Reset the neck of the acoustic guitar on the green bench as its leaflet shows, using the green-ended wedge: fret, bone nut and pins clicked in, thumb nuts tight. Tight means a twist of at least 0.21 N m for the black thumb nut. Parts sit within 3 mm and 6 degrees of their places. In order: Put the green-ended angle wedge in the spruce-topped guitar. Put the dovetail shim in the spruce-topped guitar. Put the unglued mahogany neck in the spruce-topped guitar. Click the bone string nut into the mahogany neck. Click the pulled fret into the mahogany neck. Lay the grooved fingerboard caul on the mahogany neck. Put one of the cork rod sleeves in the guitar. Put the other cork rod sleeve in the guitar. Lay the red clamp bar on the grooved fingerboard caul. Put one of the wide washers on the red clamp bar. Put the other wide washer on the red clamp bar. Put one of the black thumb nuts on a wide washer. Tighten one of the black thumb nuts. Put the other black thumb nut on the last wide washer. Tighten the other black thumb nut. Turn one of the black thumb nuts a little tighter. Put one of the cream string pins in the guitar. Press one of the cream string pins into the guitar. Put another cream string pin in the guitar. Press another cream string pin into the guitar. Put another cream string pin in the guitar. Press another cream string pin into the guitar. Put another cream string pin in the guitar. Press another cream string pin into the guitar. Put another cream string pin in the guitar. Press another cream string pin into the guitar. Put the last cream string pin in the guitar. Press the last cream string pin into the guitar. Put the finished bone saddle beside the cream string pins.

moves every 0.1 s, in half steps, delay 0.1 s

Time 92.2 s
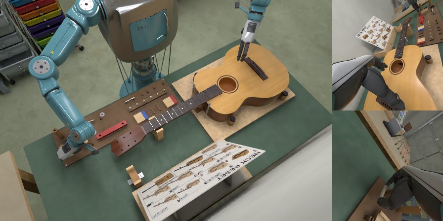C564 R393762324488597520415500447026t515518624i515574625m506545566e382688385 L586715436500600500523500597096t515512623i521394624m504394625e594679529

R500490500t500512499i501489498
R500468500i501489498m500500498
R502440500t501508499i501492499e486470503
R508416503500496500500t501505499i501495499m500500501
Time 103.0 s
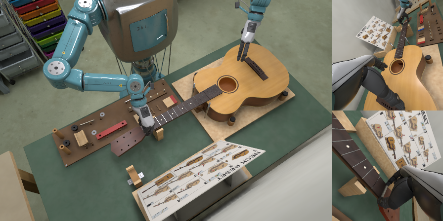C564 R475741346478597486552499415026t515518624i515573625m507545563e400682377 L586715436500600500523500597096t515512623i521394624m504394625e594679529

R500498500
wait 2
R500500500
R500502500
R500502500
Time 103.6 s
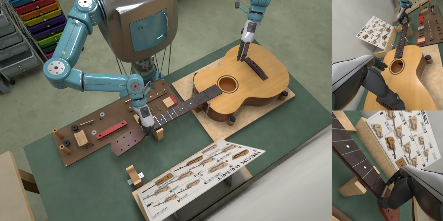C564 R475741346478597486552499415026t516518624i515573625m507545563e400682377 L586715436500600500523500597096t515512623i521394624m504394625e594679529

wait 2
Rt500506499i500495499
Rt501500500i500499500
Rt500499500i500501500
Rt500498500i500502500
Rt500498500i500502500
Rt500497500i500503500
Rt500498500i500502500
Rt500499500i500503500m500499505
Rm500499506
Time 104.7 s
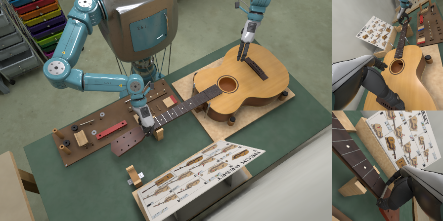C564 R475741346478597486552499415032t515514624i515577625m507545563e400682377 L586715436500600500523500597096t515512623i521394624m504394625e594679529

R500498500m500500506
Rt500506500i501495500m500499508
R500498500
Ri500495500
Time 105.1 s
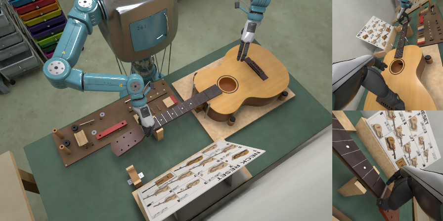C564 R475741346478597486552499415029t515516624i515577625m507544572e400682377 L586715436500600500523500597096t515512623i521394624m504394625e594679529

Rt500499500i500496500
Rt500503500i500498500
Rt500507499i501494499m500500497
Rt500512499i501491499
Rm500500497
Rt501512498i501490498m500500497
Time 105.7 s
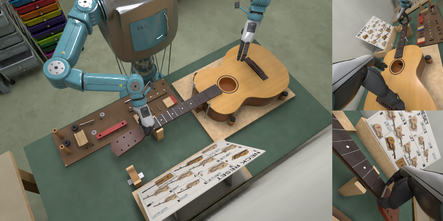C564 R475741347478597486552499415025t515518624i516574625m507543572e400682377 L586715436500600500523500597096t515512623i521394624m504394625e594679529

Rm500500497
R500500500m500500497
Rm500500497
hold
Rm500500497
hold
Rm500500497
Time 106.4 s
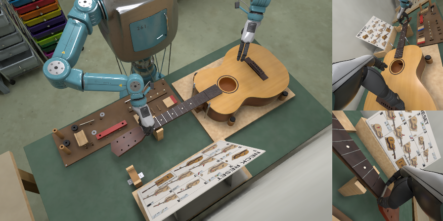C564 R475741347478597486552499415025t515519624i516574625m507543565e400682377 L586715436500600500523500597096t515512623i521394624m504394625e594679529

hold
R500498500
R500496500m500501499
hold
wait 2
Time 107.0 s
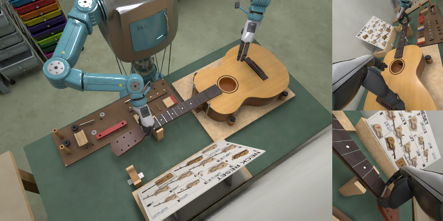C564 R475741347478597486552499415025t516519624i516574625m507544563e400682377 L586715436500600500523500597096t515512623i521394624m504394625e594679529

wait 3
Rt500505499i500495499
Rt499500500i500499500
R500500500t500499500i500501500
Rt500499500i500502500
Rt500498500i500502500
Rt500497500i500503500
Rt500494500i500506500m500499504
Rt500495500m500499507
Rt500497500m500499508
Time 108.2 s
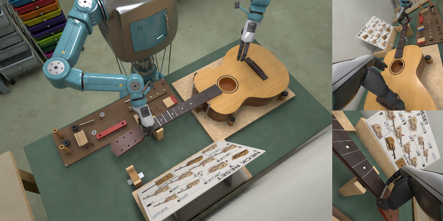C564 R475741346478597486552499415035t515512624i515581625m507543566e400682377 L586715436500600500523500597096t515512623i521394624m504394625e594679529

Rm500500506
Rm500500504
Rm500500503
R500496500
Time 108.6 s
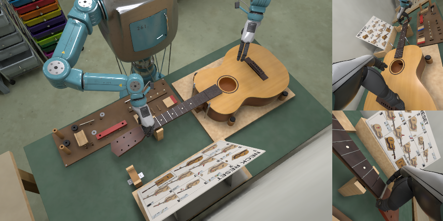C564 R475741346478597486552499415036t515511624i515582625m507543573e400682377 L586715436500600500523500597096t515512623i521394624m504394625e594679529

R500488500
R498476504500496500500
R495468514502488498500
R486472531502474496500t500497500i500503500
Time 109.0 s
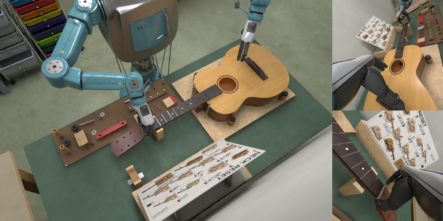C564 R475737347479597485554499416036t516511624i515582625m507543574e399681377 L586715436500600500523500597096t515512623i521394624m504394625e594679529

R474486550504456494500
R465500566508442495500t500495500i500505500
R463508571509436493500
R463518573511436493500
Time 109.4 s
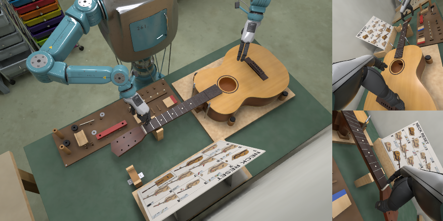C564 R469735360490598483583499444043t515507624i515586625m507543574e381679385 L586715436500600500523500597096t515512623i521394624m504394625e594679529

R463532573512436497500
R465544572512434499500
R465550572512434499500
R465554572514436501500
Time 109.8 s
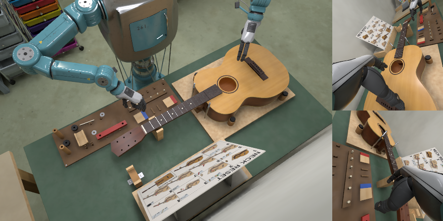C564 R462743376498599488599501488044t515506624i515587625m507543574e369679393 L586715436500600500523500597096t515512623i521394624m504394625e594679529

R465554572514436501500
R465554570512436501500
R467552568512438501500
R472544558510446501500e509506493
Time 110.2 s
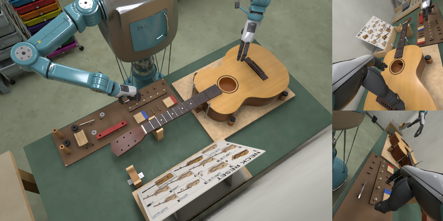C564 R455754391501600497594500533044t515506624i515587625m507543574e367681395 L586715436500600500523500597096t515512623i521394624m504394625e594679529

R479534545508458501500
R486520527506474500500
R493510514
hold
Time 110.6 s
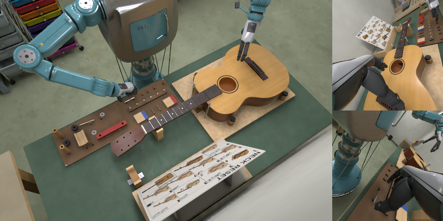C564 R451759398501600501585498552044t515506624i515587625m507543574e368682394 L586715436500600500523500597096t515512623i521394624m504394625e594679529

hold
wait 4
R502518500498498500500
R502536498
R502540498500498500500
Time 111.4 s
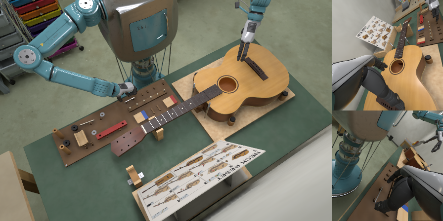C564 R452762398501600501585499553044t515506624i515587625m507543574e370684393 L586715436500600500523500597096t515512623i521394624m504394625e594679529

R500532500
R500518502
R500506500
hold
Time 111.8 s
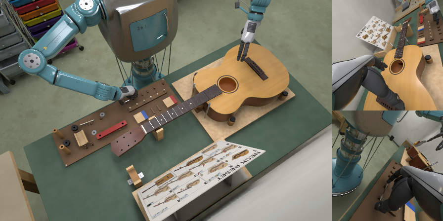C564 R452768398501600501585499553044t515506624i515587625m507543574e371685392 L586715436500600500523500597096t515512623i521394624m504394625e594679529

Rt500504500i500496500
Rt500506500i500494500
hold
Rt500505500i500495500
Ri500495500
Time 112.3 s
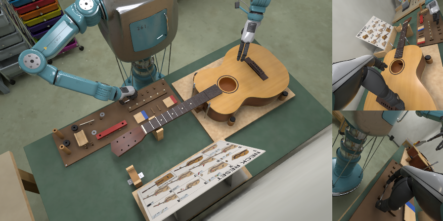C564 R452768398501600501585499553037t515511624i515582625m507543574e371685392 L586715436500600500523500597096t515512623i521394624m504394625e594679529

Rt500503500i500495500
Rt500502500i500497500
Rt500506500i500494500m500500497
R500498500t500507500i500493500
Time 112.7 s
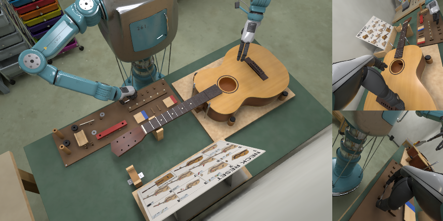C564 R452767398501600501585499553034t515512624i515580625m507543574e371685392 L586715436500600500523500597096t515512623i521394624m504394625e594679529

R500490500t501509499i501492499m500500497
R500482500i501492499m500500497
R500476500m500500497
R500474500t500509499m500500497
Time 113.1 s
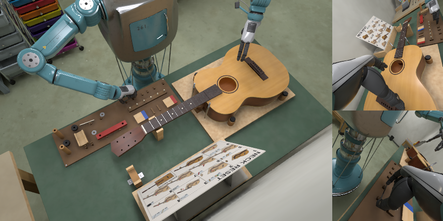C564 R452764398501600501585499553033t516513624i515579625m507543569e370684393 L586715436500600500523500597096t515512623i521394624m504394625e594679529

R500484500m500500497
hold
R500500500i500491499m500500497
hold
R502498500500502500500
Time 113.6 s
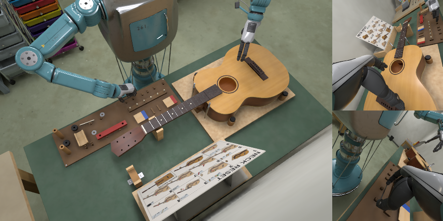C564 R452762398501600501585499553033t515513624i515579625m507543566e369683393 L586715436500600500523500597096t515512623i521394624m504394625e594679529

R520490497500510498500m500501498
R542480497500520498500
R562472497500528500500
R573466495500534500500e538494471
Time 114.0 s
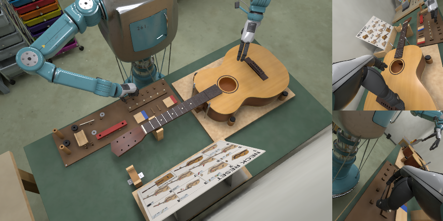C564 R458759397502600501590498544034t515513624i515579625m507544563e372684391 L586715436500600500523500597096t515512623i521394624m504394625e594679529

R579462494500536498500
R579462494500538498500
R579464496500538500500
R579464496500538500500
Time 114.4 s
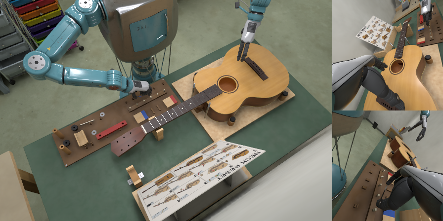C564 R474752396502600500598498520034t515513624i515579625m507544563e383683384 L586715436500600500523500597096t515512623i521394624m504394625e594679529

R579462494500540498500
R579462494500540498500
R579462494500540498500
R579464494500538498500
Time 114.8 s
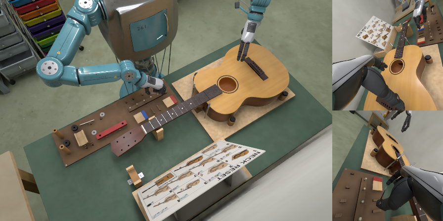C564 R489745395502600499600498495034t515513624i515579625m507544563e394684379 L586715436500600500523500597096t515512623i521394624m504394625e594679529

R579464496500538498500e589496484
R579462496498538500500
R579462496498538500500
R579464496500538498500
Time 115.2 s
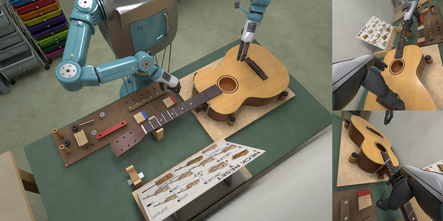C564 R508736393502600498593497464034t515513624i515579625m507544563e418683375 L586715436500600500523500597096t515512623i521394624m504394625e594679529

R579464494500538498500
R579462494498538500500
R581464494498538500500e599476521
R581470494498538498500
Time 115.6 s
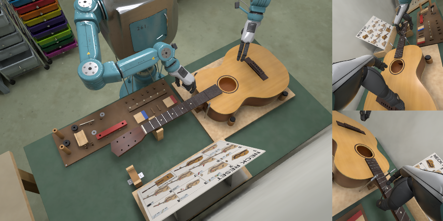C564 R523729392502600498582497442034t515513624i515579625m507544563e434682377 L586715436500600500523499597096t515512623i521394624m504394625e594679529

R579490496498536498500
R575514495498534500500
R563542495500530500500
R548562496498524498500t499508499m500501499
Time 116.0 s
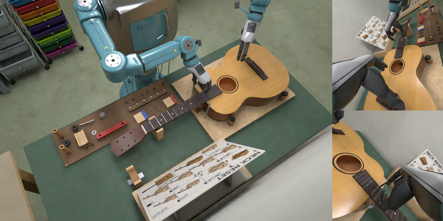C564 R541727390501600497561497421034t515513624i515579625m507544563e458681386 L586715436500600500523500597096t515512623i521394624m504394625e594679529

R528564498498514498500
R514550499498506500500e517522515
R504530498500502500500e504508504
hold
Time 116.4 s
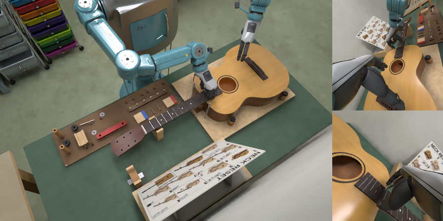C564 R547739390501600496553496415034t514513624i515579625m507545562e463686390 L586715436500600500523500597096t515512623i521394624m504394625e594679529

hold
hold
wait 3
R500502500
R502502500498502498500
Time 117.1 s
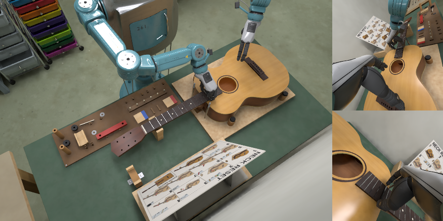C564 R547739390502600497553496415034t514513624i515579625m507545562e462686390 L586715436500600500523500597096t515512623i521394624m504394625e594679529

R502504502
Rt501509500
R500504500
hold
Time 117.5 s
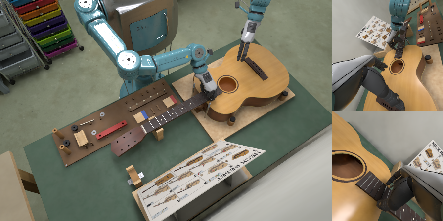C564 R547740390503600496552495415034t514513624i515579625m507545562e463687390 L586715436500600500523500597096t515512623i521394624m504394625e594679529

R500504500
R500504500
hold
hold
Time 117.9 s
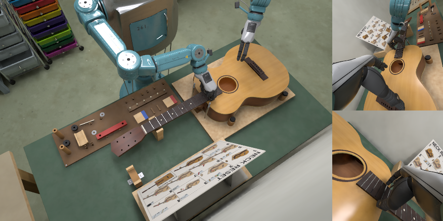C564 R547741390502600496552495415034t514512624i515579625m507545562e463687390 L586715436500600500523500597096t515512623i521394624m504394625e594679529

hold
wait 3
R502502498502500500500
R502502498502502502500
R502502500502502502500
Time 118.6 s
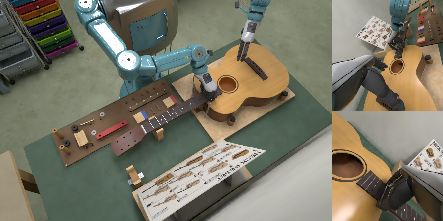C564 R547741390502600497552497414034t514512624i515578625m507545562e463687391 L586715436500600500523500597096t515512623i521394624m504394625e594679529

R502502500502500502500
hold
R500502500502500500500
hold
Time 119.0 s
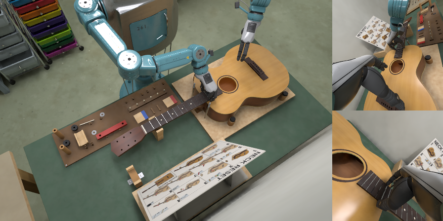C564 R547741390501600498552498414034t514512624i515578625m507545562e463687391 L586715436500600500523500597096t515512623i521394624m504394625e594679529

hold
hold
Rt502509499i501492499
hold
hold
R500502500
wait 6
R502504500t502516498i502485498m500500502
hold
Rt501505500i501495500m500500501
Rt500499500i499501500m500500499
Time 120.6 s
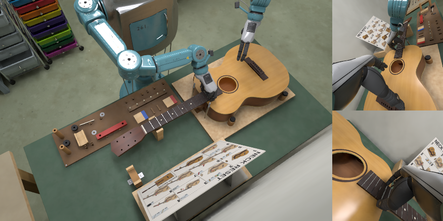C564 R547741390501600499552499414034t515513624i515578625m507545564e463687391 L586715436500600500523500597096t515512623i521394624m504394625e594679529

Rt500498500i499502500
Rt500497500i499502500
Rt500497500i500502500
Rt501495500i501505500m500500501
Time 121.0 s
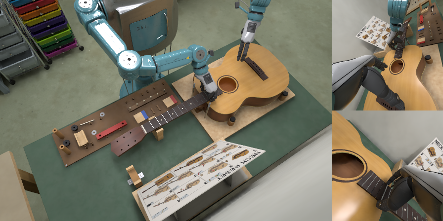C564 R547741390501600499551499414037t514511624i514581625m507545563e463687391 L586715436500600500523500597096t515512623i521394624m504394625e594679529

Rt501494500m500499505
Rm500498507
Rt501495500m500498508
R498502502m500500506
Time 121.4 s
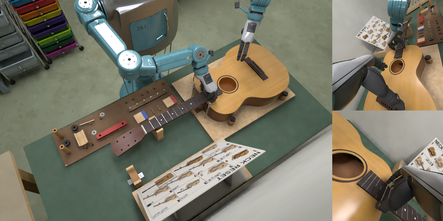C564 R547741390501600499551499414042t515508624i515585625m507543568e463687391 L586715436500600500523500597096t515512623i521394624m504394625e594679529

R498492502m500500504
R500484500t500503500i500496500m500501503
R502484498t500511500i500494500
R500492500t500513500i500492500
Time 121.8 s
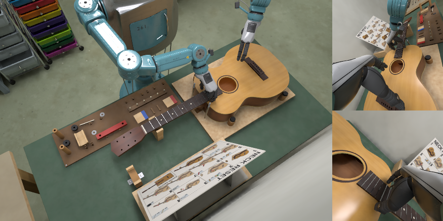C564 R547740390501600499551499414044t515505624i515585625m507543573e463687391 L586715436500600500523500597096t515512623i521394624m504394625e594679529

R500496500t500512500i500489500
Rt500510500i500488500
R500500500502500500500t500509500i500490500
R498502500502498502500t500507500i500496500
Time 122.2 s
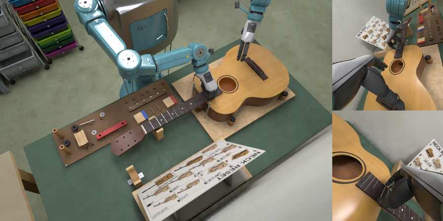C564 R547738390501600499551498414022t515521624i515571625m507544574e463686391 L586715436500600500523500597096t515512623i521394624m504394625e594679529

R498506498t500502500i500498500
R500510500t500499500i499500500
R500512500t500504499i500494499m500500499
R500514500t501512497i502487497m500500497
